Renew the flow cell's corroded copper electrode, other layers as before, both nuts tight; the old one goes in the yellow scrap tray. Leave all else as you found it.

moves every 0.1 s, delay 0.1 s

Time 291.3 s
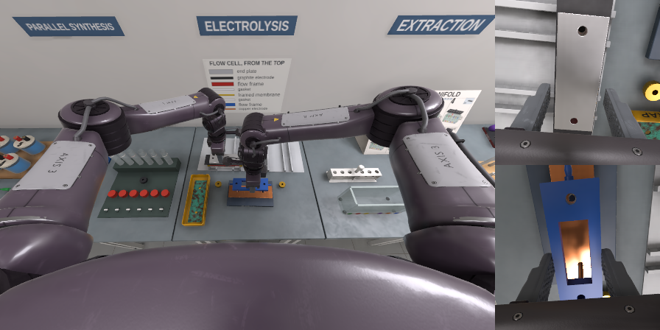C558 R506652321500600500503500600049e573555308 L472659360500600500498500400057e428561307 E500557

hold
hold
hold
R502499499
hold
R501500498
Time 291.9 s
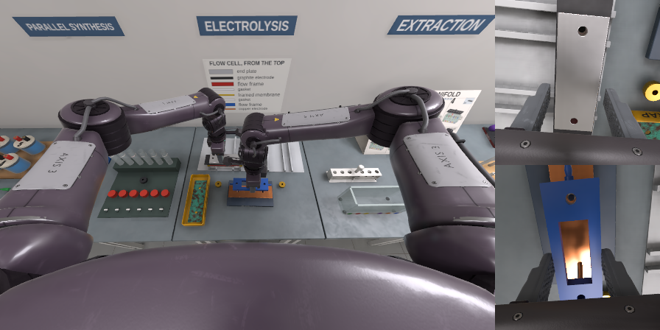C558 R507652321500600500503500600049e573555308 L472659360500600500498500400057e428561307 E500557

hold
hold
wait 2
R500501499
R500503499
R501503499
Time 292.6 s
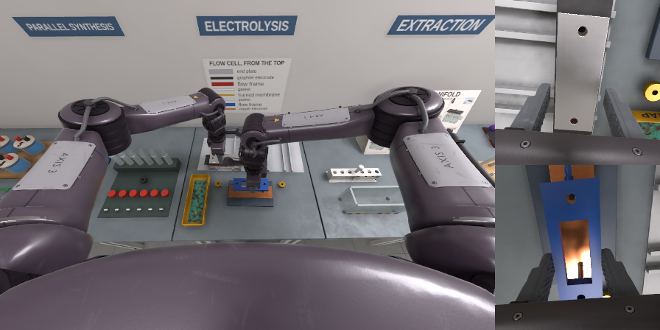C558 R506653321500600500503500600049e573556308 L472659360500600500498500400057e428561307 E500557

R501503499
R500504499
R500504499
R500503499
R500503499
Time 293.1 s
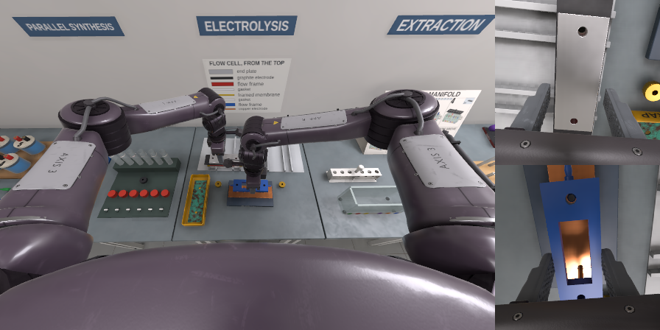C558 R507655321500600500503500600049e573557308 L472659360500600500498500400057e428561307 E500557

R500503499
R500503498
hold
hold
R501499500
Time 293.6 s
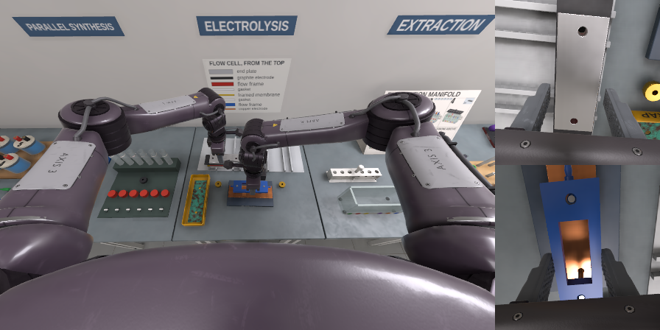C558 R506657321500600500503500600049e572558308 L472659360500600500498500400057e428561307 E500557

hold
R501499498
R501500498
R500500500
R499500500
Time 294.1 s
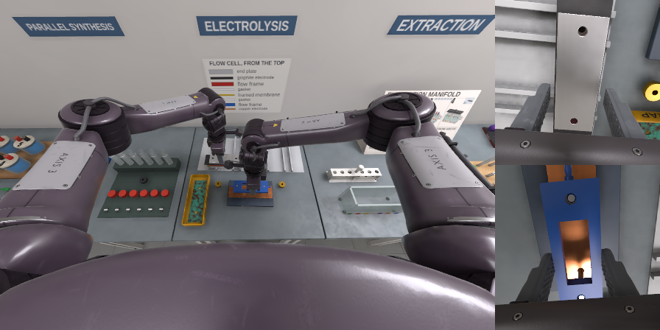C558 R507658321500600500503500600049e573558308 L472659360500600500498500400057e428561307 E500557

R499500498
hold
R502499499
R502500500
R501500499
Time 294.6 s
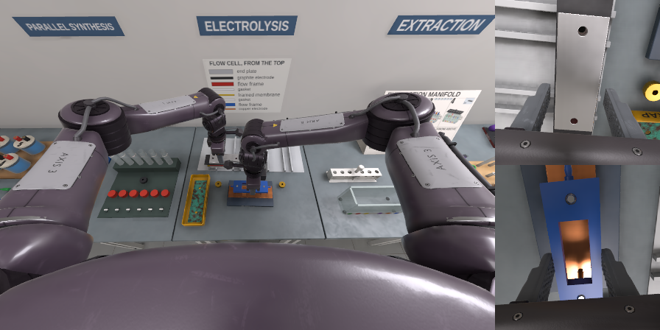C558 R507658321500600500503500600049e572559308 L472659360500600500498500400057e428561307 E500557

R500501498
hold
R500502499
R500503499e496498501
R500504499e496499501
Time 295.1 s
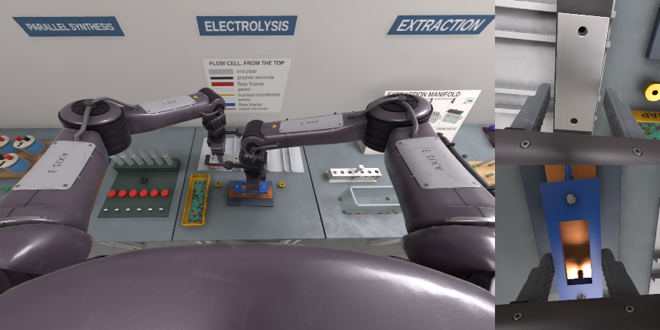C558 R507659321500600500503500600049e572559308 L472659360500600500498500400057e428561307 E500557

R500504499
R501504499
R501504499
R501504499
R500504498
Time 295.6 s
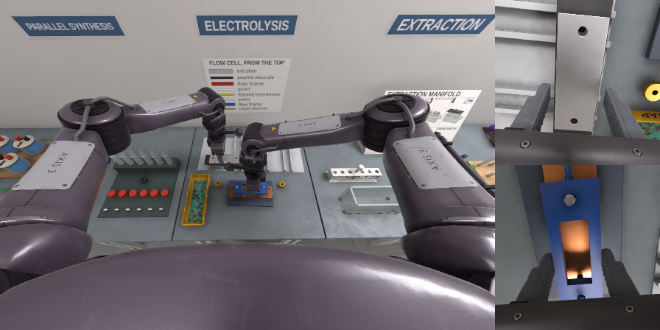C558 R507661321500600500503500600049e571559308 L472658360500600500498500400057e428561307 E500557

R500504498
R500505499
R500504499
R501504499
R501504499
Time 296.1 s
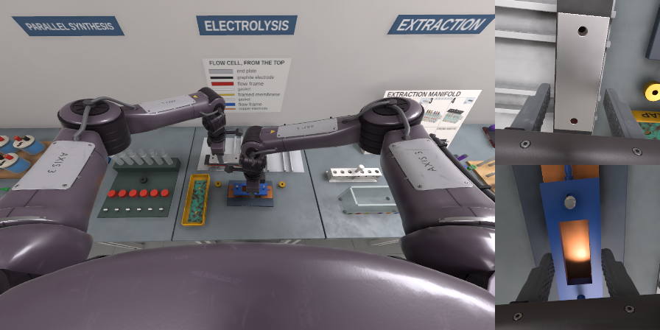C558 R506664321500600500503500600049e571561308 L472658360500600500498500400057e428561307 E500557

R500504499
R500504499
R500504499
R500504499
R501504499
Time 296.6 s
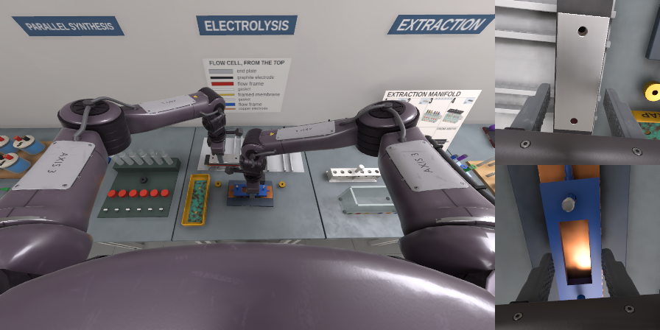C558 R506667321500600500503500600049e570563307 L472658360500600500498500400057e428561307 E500557

R501503499
hold
hold
L500500499500500500519
L501501499
L501502498
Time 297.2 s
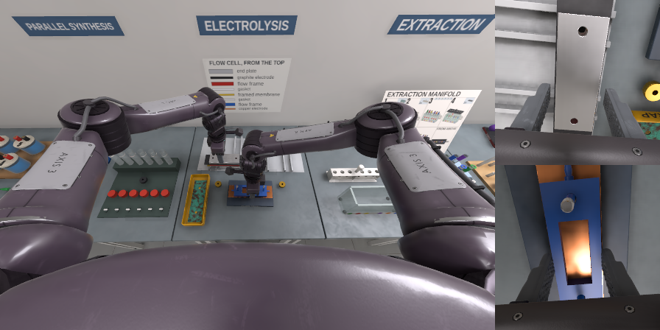C558 R507668321500600500503500600049e570563307 L472659360500600500498500400057e428561307 E500557

L501503498
L501504499
L500504499
L500504498
L500504498
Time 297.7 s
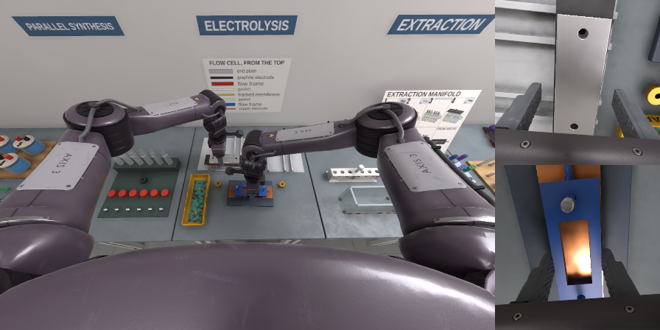C558 R507668321500600500503500600049e570563307 L473661360500600500498500400076e429562307 E500557

L500504499
L500504499
L501504498
L501504498
L500504498
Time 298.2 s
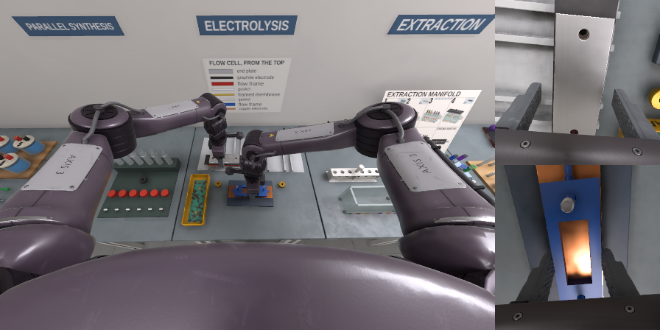C558 R507668321500600500503500600049e570563307 L473664360500600500498500400076e429564307 E500557

L500504499
L500504499
L500504498
L500504498
L500504498
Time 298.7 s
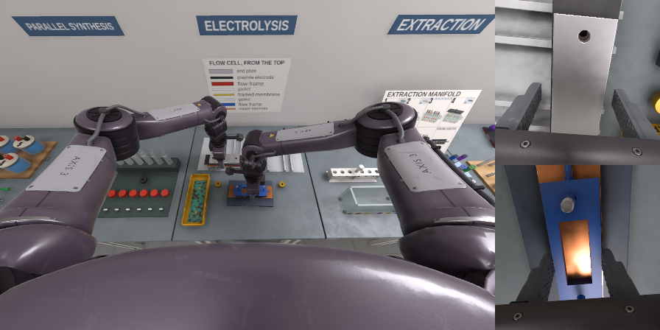C558 R507668321500600500503500600049e570563307 L473667360500600500498500400076e430566307 E500557

L500505498
L500505499
L500504499
L501503498
L500504498
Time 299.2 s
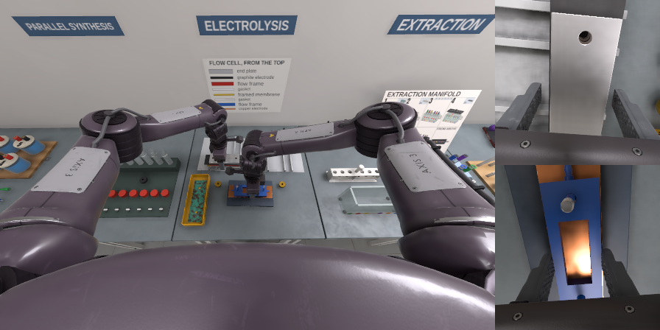C558 R507668321500600500503500600049e570563307 L472670360500600500498500400076e432568307 E500557

L500504499
L500504499
L500504498
L500504498
L500502498
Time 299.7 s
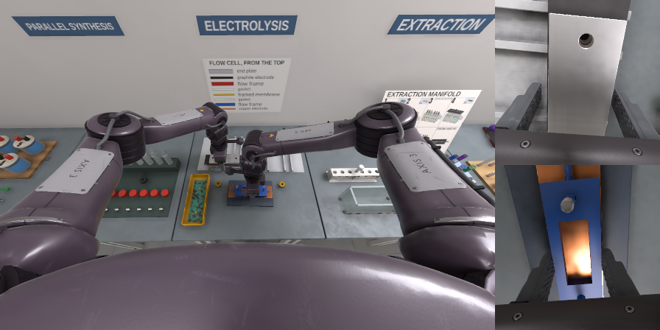C558 R507668321500600500503500600049e570563307 L473672360500600500498500400076e432569307 E500557

hold
hold
R500500498500500500521 L500499499500500500472
hold
hold
hold
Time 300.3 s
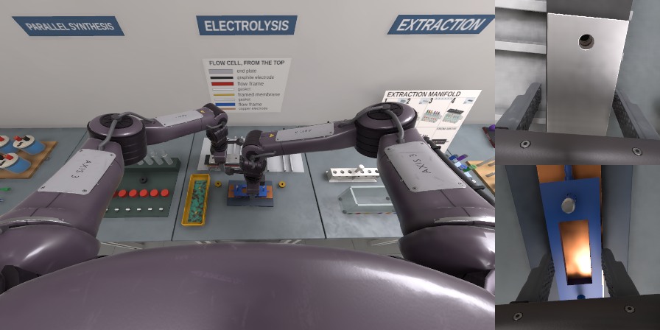C558 R506668321500600500503500600057e570564307 L473673360500600500498500400076e433569307 E500557

hold
hold
hold
hold
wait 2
R500490499
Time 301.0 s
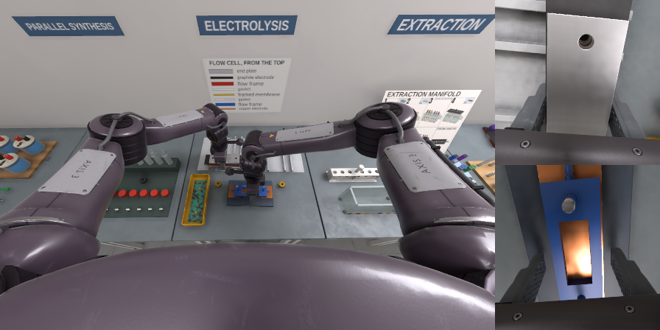C558 R507669321500600500503500600070e570564307 L473673360500600500498500400057e433569307 E500557

R500479499 L500498498
R501468500 L500493498
R502462499 L500485498
R507465497 L501471498
R516473496e516483497 L503461495
